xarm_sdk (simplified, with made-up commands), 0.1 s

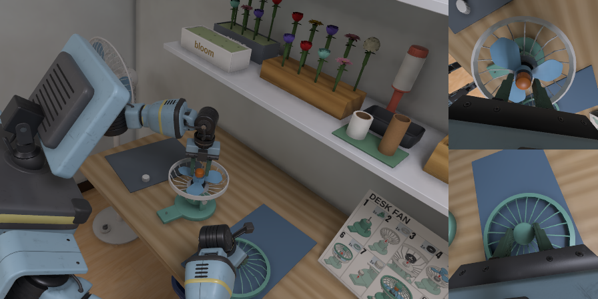R 605 -267 64, 59 7 -81, 12 -99 0, 41. L 635 30 169, -1 -1 -100, 83 -56 0, 40. Base. Camera 55 -749 967, 53 62 -58, 81 -57 14
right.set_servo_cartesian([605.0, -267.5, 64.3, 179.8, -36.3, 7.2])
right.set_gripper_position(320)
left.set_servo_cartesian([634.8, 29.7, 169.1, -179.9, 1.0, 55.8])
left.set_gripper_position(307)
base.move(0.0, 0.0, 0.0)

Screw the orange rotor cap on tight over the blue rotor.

right.set_servo_cartesian([605.2, -267.5, 64.2, 179.8, -36.3, 7.2])
right.set_gripper_position(244)
left.set_servo_cartesian([634.7, 29.6, 168.9, -179.4, 0.8, 85.6])
